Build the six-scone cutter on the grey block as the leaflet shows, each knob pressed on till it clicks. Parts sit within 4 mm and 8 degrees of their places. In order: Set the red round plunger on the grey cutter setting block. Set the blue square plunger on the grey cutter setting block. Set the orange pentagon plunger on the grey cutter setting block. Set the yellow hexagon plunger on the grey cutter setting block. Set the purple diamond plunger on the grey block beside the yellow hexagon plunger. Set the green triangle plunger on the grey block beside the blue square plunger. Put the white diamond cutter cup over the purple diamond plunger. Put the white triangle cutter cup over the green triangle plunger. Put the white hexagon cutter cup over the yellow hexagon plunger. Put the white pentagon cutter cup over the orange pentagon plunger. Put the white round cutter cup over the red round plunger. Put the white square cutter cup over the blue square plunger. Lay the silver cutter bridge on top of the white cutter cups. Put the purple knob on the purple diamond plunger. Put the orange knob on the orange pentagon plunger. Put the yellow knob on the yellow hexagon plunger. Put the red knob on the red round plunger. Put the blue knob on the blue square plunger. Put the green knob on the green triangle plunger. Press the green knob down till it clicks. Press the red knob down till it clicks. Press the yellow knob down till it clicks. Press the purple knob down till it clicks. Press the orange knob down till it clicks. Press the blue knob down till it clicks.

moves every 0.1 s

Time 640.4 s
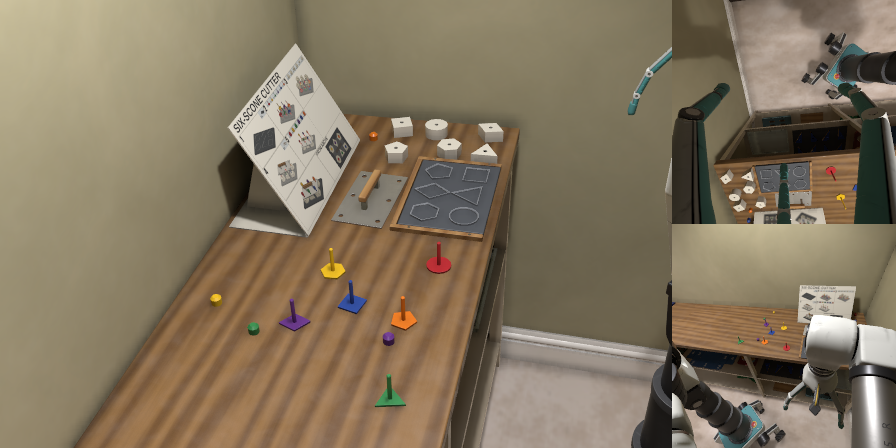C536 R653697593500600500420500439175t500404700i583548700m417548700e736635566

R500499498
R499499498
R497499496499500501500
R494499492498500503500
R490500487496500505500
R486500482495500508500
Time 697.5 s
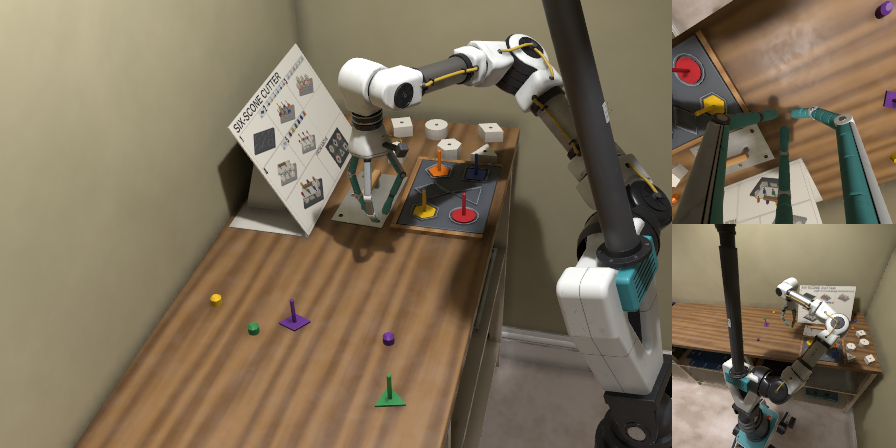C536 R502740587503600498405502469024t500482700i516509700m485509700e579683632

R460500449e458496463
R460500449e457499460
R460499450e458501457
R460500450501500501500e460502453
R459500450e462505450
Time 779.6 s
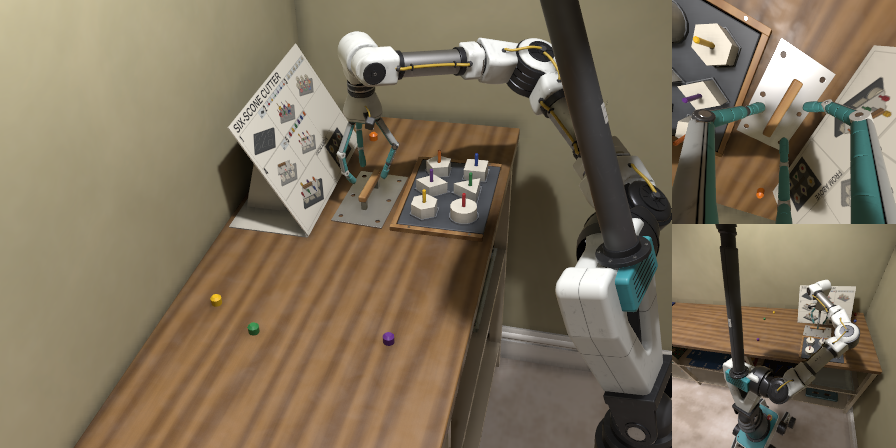C536 R500749642500600500406500534067t500461700i535519699m466520700e591691643

R500505498t500506500i495497500m506497500
R501511498t500512500i490495500m510494500
R501516498t500501499i495498500m504498499
R501519498t500505499i494497499m507496498
R501516498t500503500i498499500m502498500
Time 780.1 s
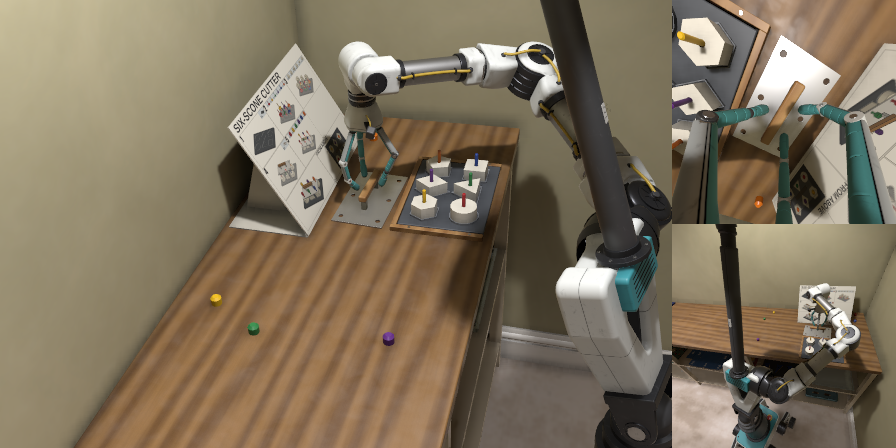C536 R500755642500600500406500534048t500469699i526515699m475515699e591693644

R501512499t500504500i497498500m503498500
Ri498499500m501499500
Rt500505498i492495498m508496498
Rt500501500i499499500m501499500
R500499498t500505499i495497499m505497499
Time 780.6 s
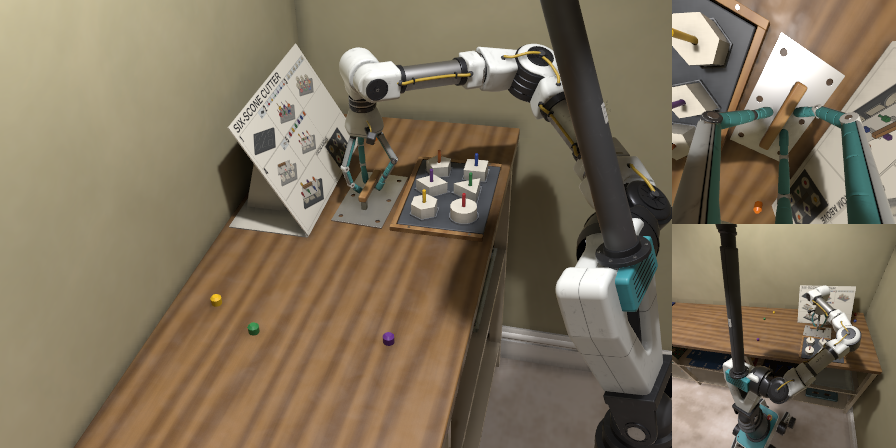C536 R500758642500600500406500534037t500474698i521512698m480512698e592695645

Rt500498501i504502501m496503501
Ri503502501
Rt500497501
Rt500505501i495497501m505497501
Rt500511500i490494500m509494500
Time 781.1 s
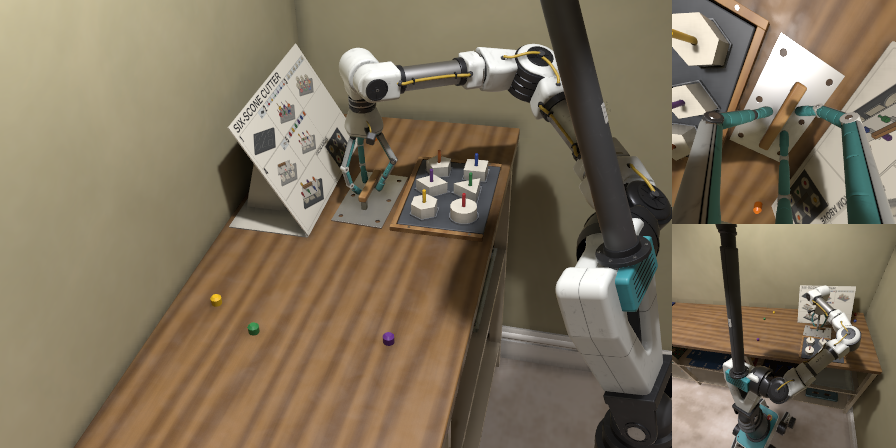C536 R500758642500600500406500534035t500476700i521512700m480512699e592695645

Rt500512500i490494500m510494500
Rt500503499i496498499m504498499
Rt500510496i488493495m512493495
Rt500520492i476485488m523485489
R500499499500501500500t500527489i471481485m528482486
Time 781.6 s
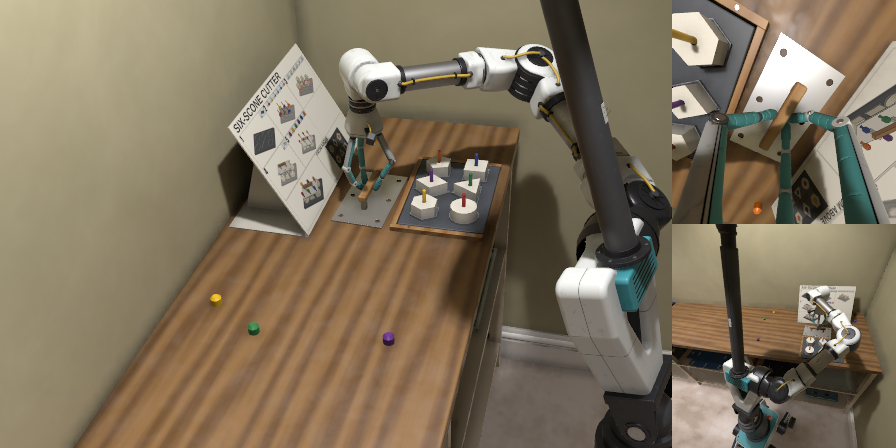C536 R500758642500600500406500534011t500482698i505508696m495508696e592695645

R501498499t500527489i481482489m519482489
R501491499t500530488i483481490m517481490e498495497
R501480498500500500500t500527490i484479490m517479490
R506464497500499500500m516479490
R516450497500498500500i485478490m516478490
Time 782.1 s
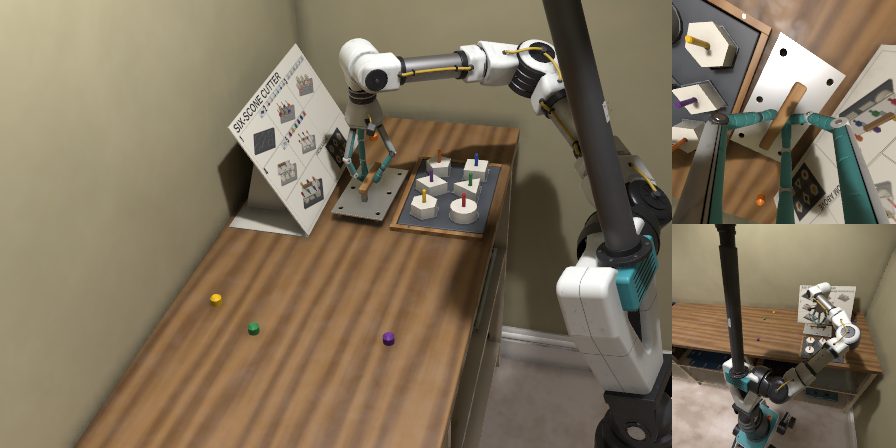C536 R501751642500600500406500534010t500482698i505507696m495507696e592692644

R529447497500498500500
R543451495500498500500t500528489i486478490m514478490e532485504
R554463494500498500500e543489508
R561474493t500529489i487478491m513478490
R564482493500498499500
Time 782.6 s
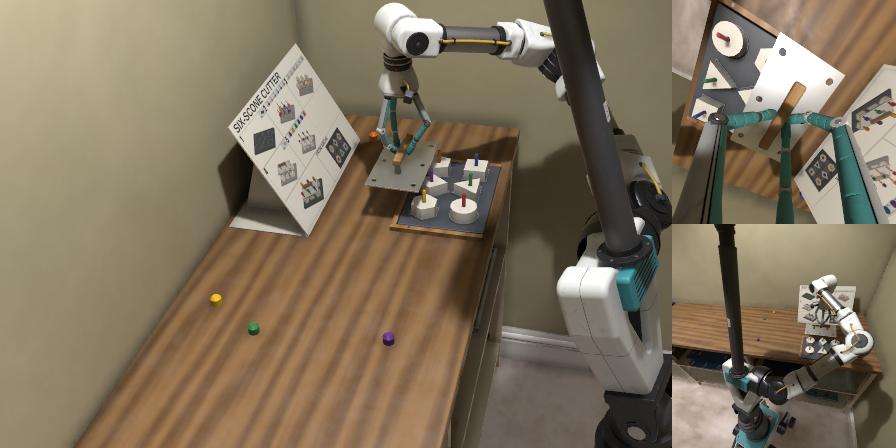C536 R522733640500600500405500531010t500481699i505506696m495506696e608686646

R564486494500498499500i489478492m512478491
R559491493
R551496494i490477491m511477491e543512507
R537503495500499499500e532511505
R520509496t500530488i491477491m509477491e518510504
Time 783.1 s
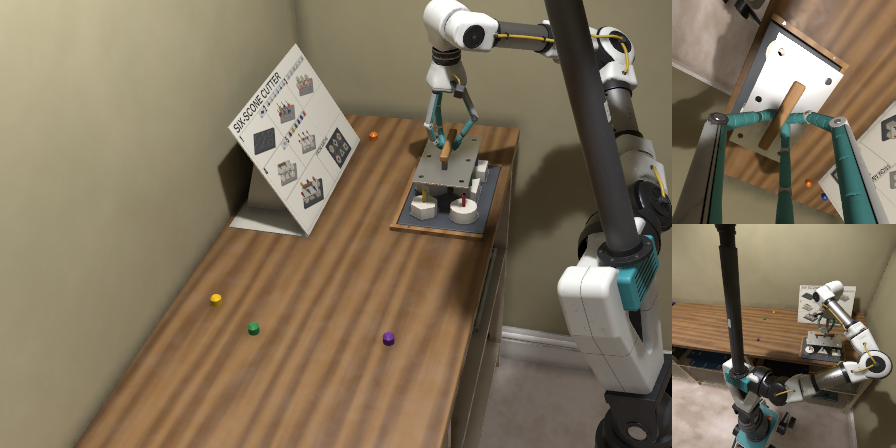C536 R545732638500600500404499529010t500481699i505505696m495505696e630690650

R508509497e507508503
Ri492477492m508477492
R500500498
hold
hold
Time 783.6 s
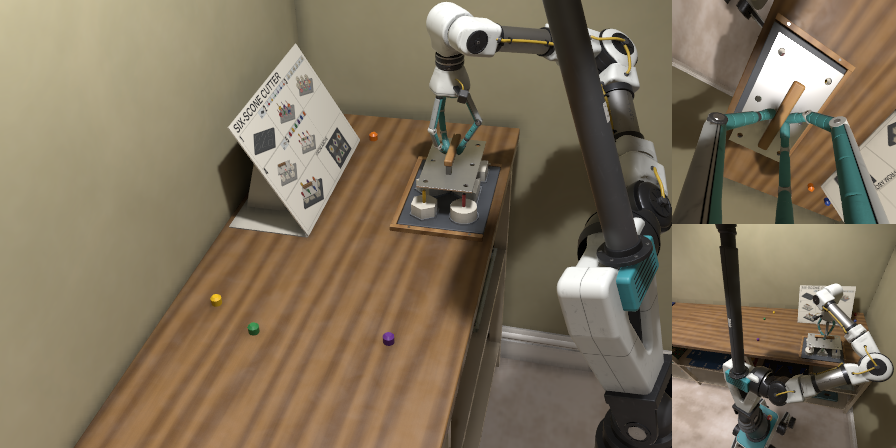C536 R546735638500600500404500529010t500480699i505505696m495505696e632692650

Rt500532488i493478493m507477493
R500499499
R500501499
R499503499499500500500
R499505499
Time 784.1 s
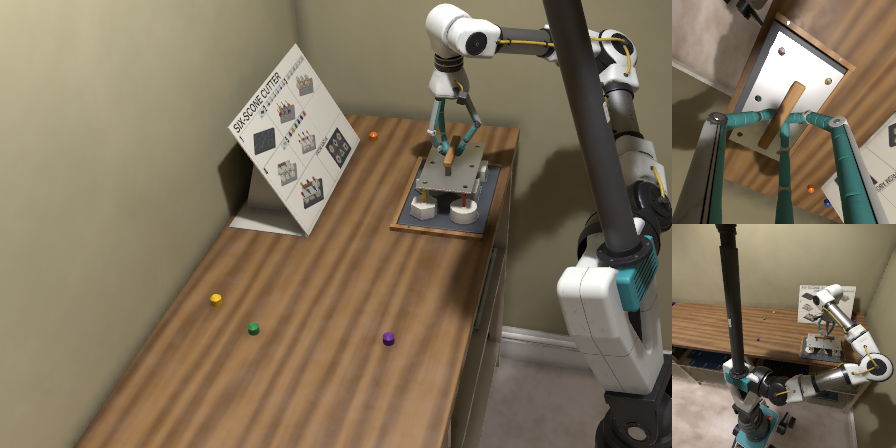C536 R546736638500600500404500529010t500480699i505505697m495505697e631692651

R499505499
R500505499500501499500
R500504499
R500504499
R500504498
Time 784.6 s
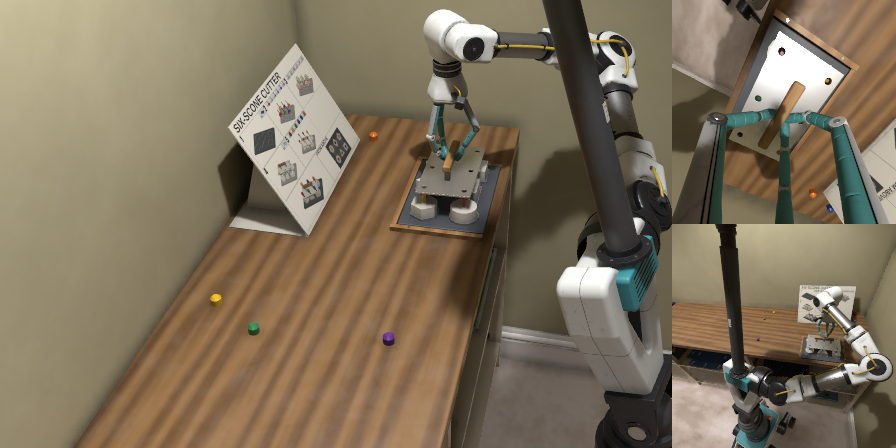C536 R545739638501600499405501530010t500480699i505505697m495505697e631694651

R500504498
R500504498
R501505499
R501505499
R501505498
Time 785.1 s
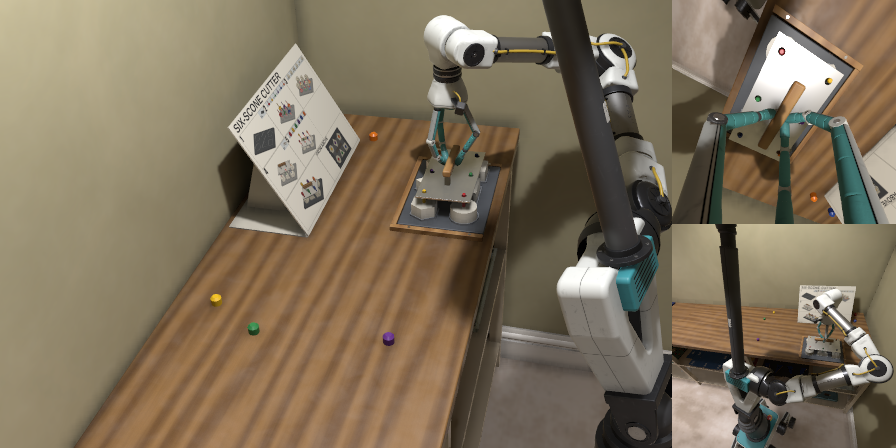C536 R546742638501600499405501530010t500480699i505505697m495505697e632695652

R500504498
R500504498
R500504498
R500504498
R501504498t500533487
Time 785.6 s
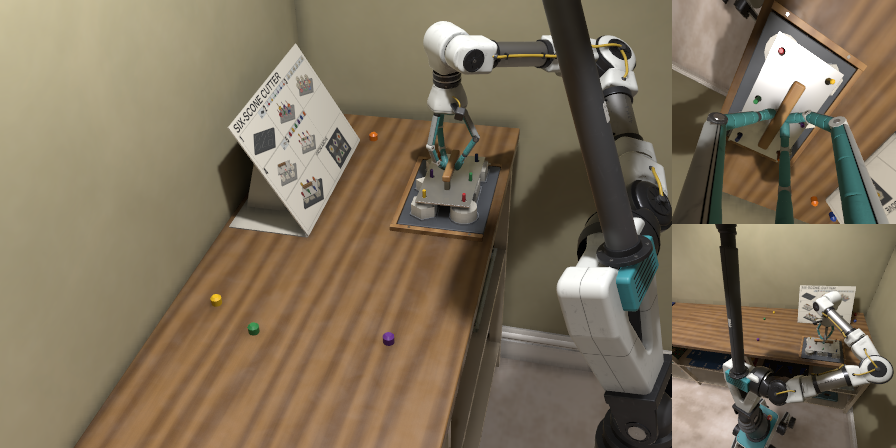C536 R545745638501600499405501530010t500480699i505505697m495505697e632697652

R501505498
R501505499
R500504499
hold
hold
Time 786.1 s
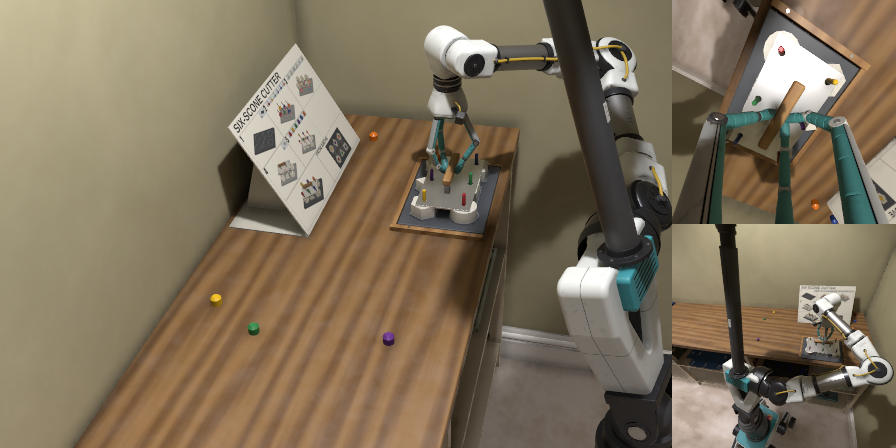C536 R545747638501600499405501530010t500480699i505505697m495505697e632698653

R500498499
hold
hold
hold
R501499498t500527490i492486495m508486494
Rt500510497i498493498m502493498
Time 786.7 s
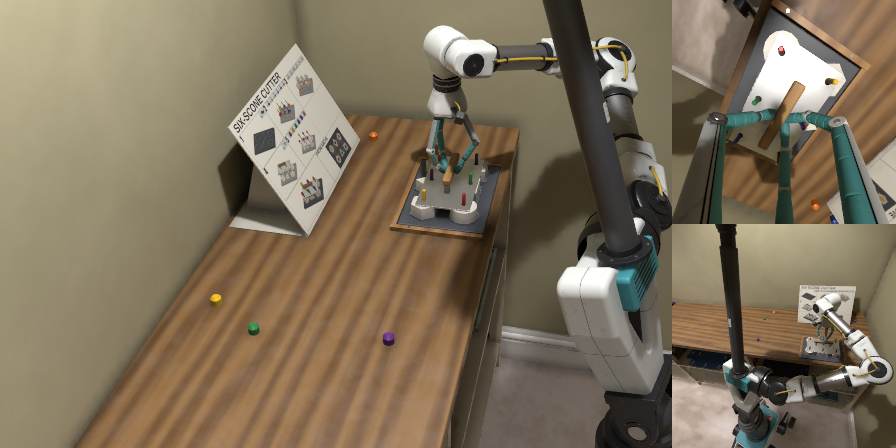C536 R545747638501600499405501530010t500480699i505505697m495505697e632698653

R501500498t500499500i501500500m499500500
Rt500498500m499500500
Rt500499500i502501500m498500500
Rt500499500i503501500m497500500
Rt500496500i507503501m493502501
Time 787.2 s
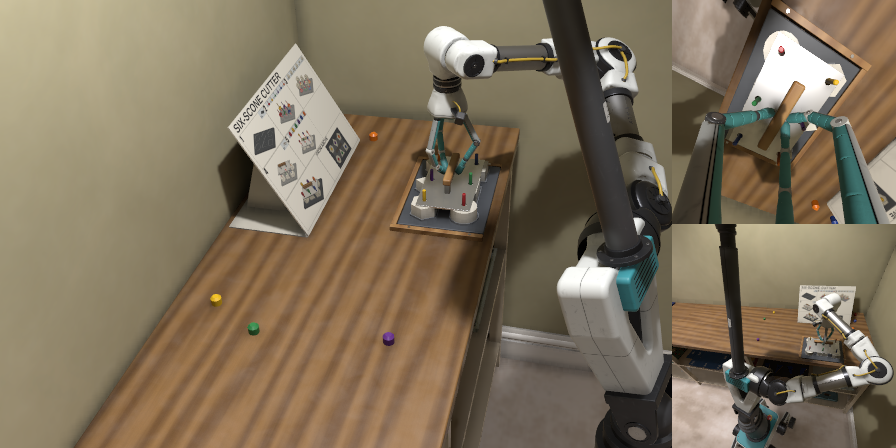C536 R546748638501600499405501530015t500477699i507507697m493506697e632698653

Rt500494500i513505502m486506502
Rm487506502
Rt500500501m492504501
R500497498t500503501i503501501m498501501
R500488498t500504500
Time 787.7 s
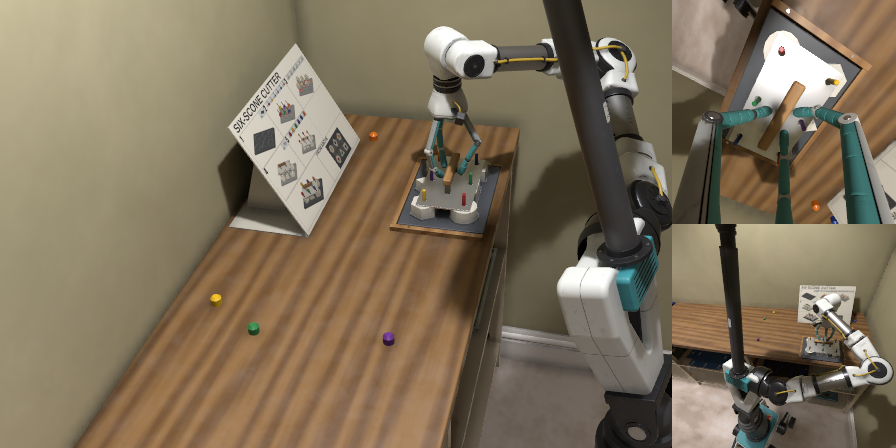C536 R546748638501600499405501530037t500473700i520512699m479513699e632698653

R499478496
R494476481
R487481462
R482491446e476480492
R480498439e474480491
